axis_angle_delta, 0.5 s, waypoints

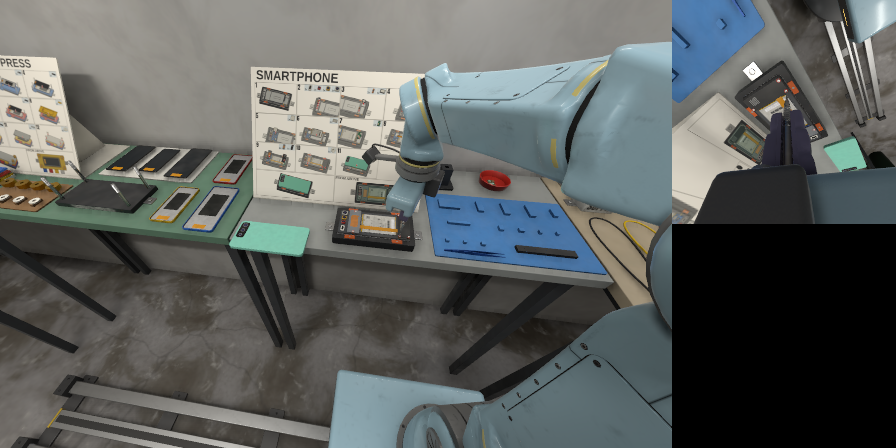R 387 112 99, 0 -2 -100, -93 36 -1, 7. Base. Head 8 46. Camera 19 196 426, 69 10 -72, 14 -99 0

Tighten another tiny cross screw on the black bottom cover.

position: -0.1 -0.3 -0.1; rotation: 0.01 0.00 -1.00 47.7; gripper: 0.0
base: 0.0 0.0 0.0
